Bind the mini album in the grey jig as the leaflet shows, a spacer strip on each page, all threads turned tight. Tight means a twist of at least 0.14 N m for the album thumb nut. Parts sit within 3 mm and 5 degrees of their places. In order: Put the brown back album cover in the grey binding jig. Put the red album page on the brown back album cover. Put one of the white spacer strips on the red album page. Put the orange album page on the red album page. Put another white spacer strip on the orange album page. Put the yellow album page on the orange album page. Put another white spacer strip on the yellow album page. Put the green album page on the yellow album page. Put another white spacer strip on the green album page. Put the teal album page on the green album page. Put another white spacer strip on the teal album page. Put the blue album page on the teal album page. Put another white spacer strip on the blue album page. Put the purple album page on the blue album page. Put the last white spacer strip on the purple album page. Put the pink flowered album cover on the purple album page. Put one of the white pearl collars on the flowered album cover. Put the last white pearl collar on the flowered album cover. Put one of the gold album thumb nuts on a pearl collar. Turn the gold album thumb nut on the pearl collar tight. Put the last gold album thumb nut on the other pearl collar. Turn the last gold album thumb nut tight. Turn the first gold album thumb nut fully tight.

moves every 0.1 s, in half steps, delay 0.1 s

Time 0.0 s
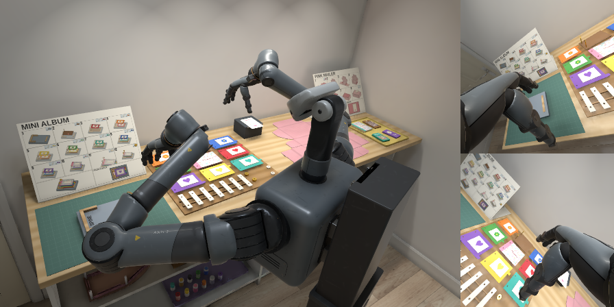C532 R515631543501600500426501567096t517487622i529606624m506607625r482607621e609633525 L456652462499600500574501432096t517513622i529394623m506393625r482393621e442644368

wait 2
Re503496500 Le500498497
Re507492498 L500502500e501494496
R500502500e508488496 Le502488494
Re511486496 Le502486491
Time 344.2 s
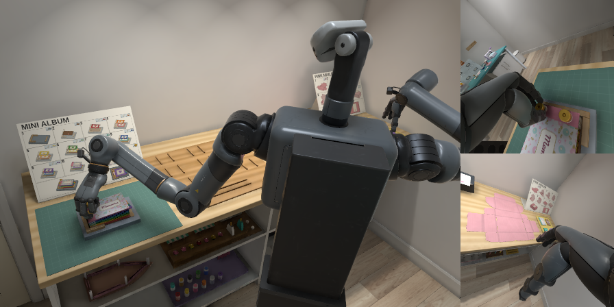C532 R662631525500600499521501598096t517487622i529606623m506607625r482607621e694612424 L394694451500600500524500597014t517470624i525439625m506441624r487460565e481669442

Lr500500497
Lr500500497
hold
L500500500500504500500r500500497
L500500500500538500500e526514488
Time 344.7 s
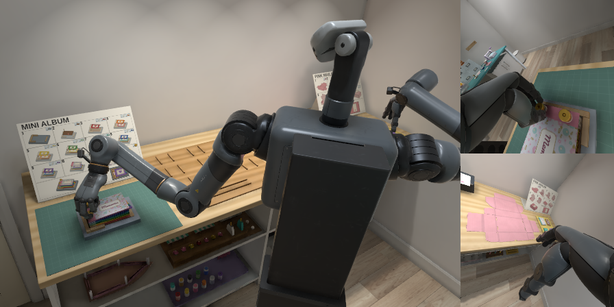C532 R662631525500600499521501598096t517487622i529606623m506607625r482607621e694612424 L394694451500600500524500597013t517470624i525439625m506441624r487460561e481669442

L500500500500580500500
L500500500499604502500t501492498i499507498r500499498e552518405
L502500501499612502500t501491498m500503499
L502500501500612500500t501490498i499508498m500504499e540492391
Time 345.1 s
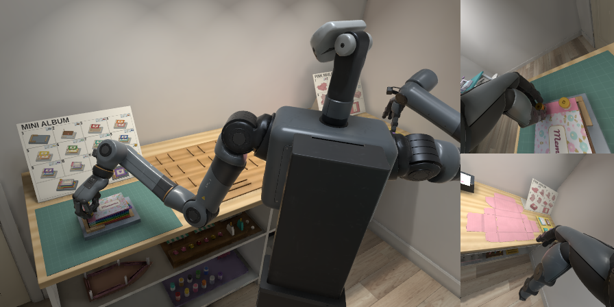C532 R662631526500600499521501598096t517487622i529606623m506607625r482607621e694612424 L394694451500600500568500573013t517470623i525439625m506441624r487460559e489673432

L501502503500610500500t501490497r500499499
L501502503500610500500
L502502501501610498500r500499499
L500502500501612498500
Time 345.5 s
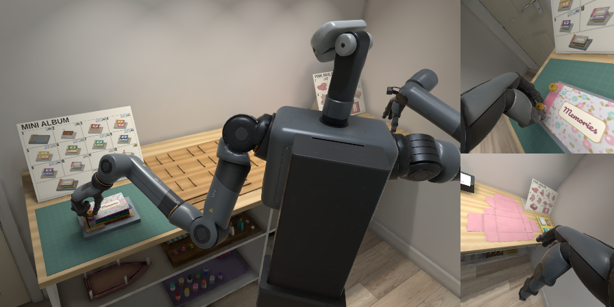C532 R662631525500600499521501598096t517487622i529606623m506607625r482607621e694612424 L395694451500600499600500499013t517469623i525439625m506441625r487458557e496669409

L500502500501612498500
L502502501501610498500
L501502498501606498500e439444466
L501502498501608498500
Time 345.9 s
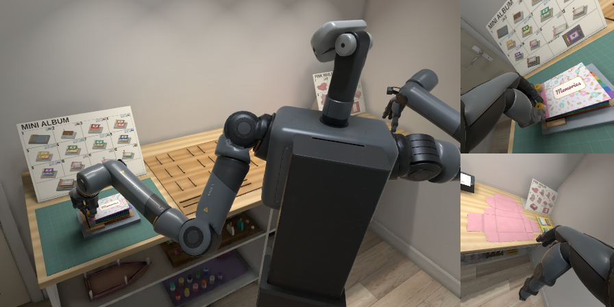C532 R662631525500600499521501598096t517487622i529606623m506607625r482607621e694612424 L395695451499600499567499425013t517469623i525439625m506441625r487458556e488655391

L502502501501610498500e416452514
L500500500501610498500
L500500500501612498500
L500500500500612500500
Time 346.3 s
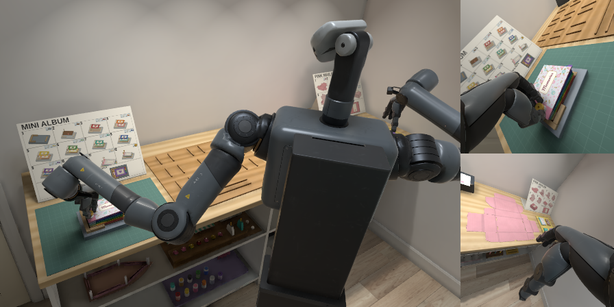C532 R662631525500600499521501598096t517487622i529606623m506607625r482607621e694612424 L395695450499600500492500400013t517470623i525440625m506442624r487458556e471645393

L500500500500612500500
L498500499498610499500e430450574
L498500499498608499500e439444571
L498500499500576500500
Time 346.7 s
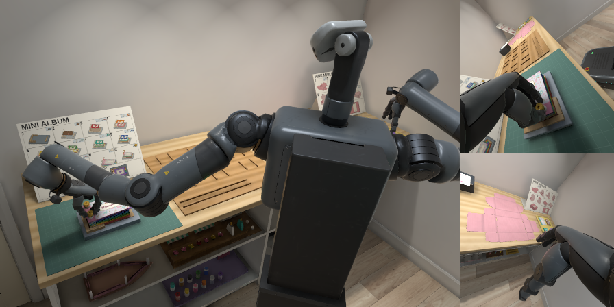C532 R662631525500600499521501598096t517487622i529606623m506607625r482607621e694612424 L395695449500600500420500440013t517470623i525440625m506442624r487458556e454634407

L498500499499532502500e486480519
Lt500492498i499507498m500501499r500499500
L499500497i500506498
hold
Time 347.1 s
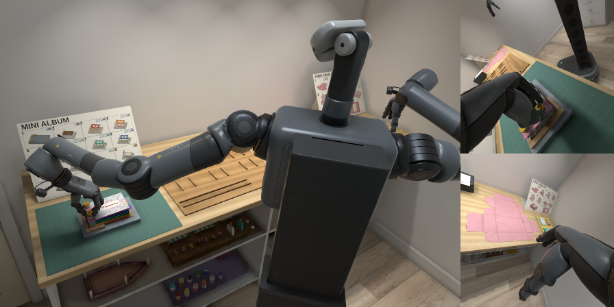C532 R662631525500600499521501598096t517487622i529606623m506607625r482607621e694612424 L394695449500600500404500471013t517470623i525440625m506442624r486458556e449629413

Lt500494499
Lt500497500i500502500m500501500
Lt500501500i500500501m500500501
Lt500501500i500499500m500499500
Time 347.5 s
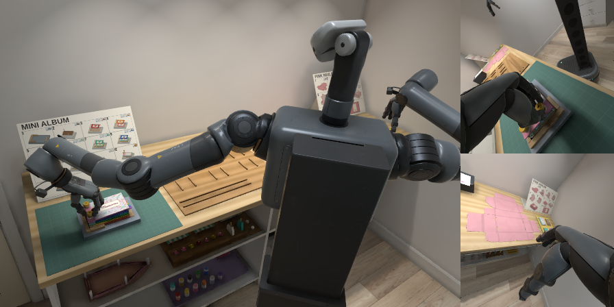C532 R662631526500600499521501598096t517487622i529606623m506607625r482607621e694612424 L394695449500600500404500471014t517470624i525439625m506441624r486457556e449629413

Lt500502499i500499499m500498499
Lt500502499i500498499m500497499
Lt500504500i500495500m500495500
Li501494499m500494500r500502504
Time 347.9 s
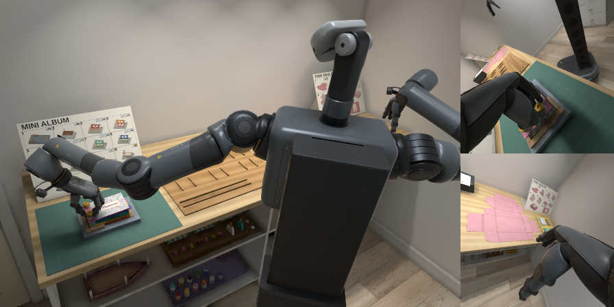C532 R661631525500600499521501598096t517487622i529606623m506607625r482607621e694612424 L394695449500600500404500471019t517473623i525437625m506438624r486457556e449629413

Lt500501501i500496500r500501505
Lm500497500r500501505
L500500500500496500500t500499500r500501506
L502500501500462500500i500501500
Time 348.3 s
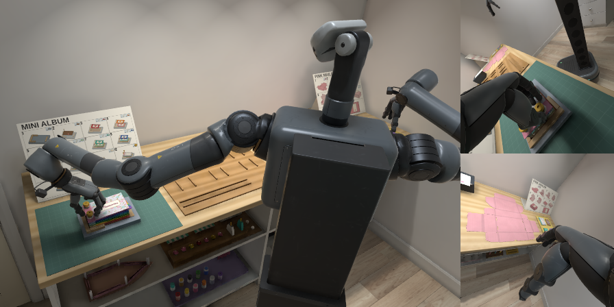C532 R662631525500600499521501598096t517487622i529606623m506607625r482607621e694612424 L394695449500600500405500470026t517474624i525432625m506433624r487458562e449629413

L503500502500420500500r500501504
L502500501500396500500i500501499
L502498501500390500500
L502498501502388501500e579546422
